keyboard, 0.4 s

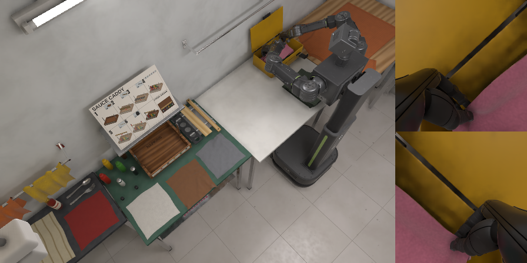R 475 1719 1691, -4 100 4, -64 -5 77, 1, tips 12 31 106, 14 45 106, 4 45 105, -11 40 103, -23 40 92. L 347 1719 1585, -3 100 4, 64 5 -77, 0, tips 13 -28 105, 18 -42 105, 2 -38 106, -10 -38 103, -23 -40 92. Base. Camera 1821, -9 87 48, 99 10 0

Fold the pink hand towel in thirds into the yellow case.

R> a5 f12 w6 x1 L> a6 f13 w6
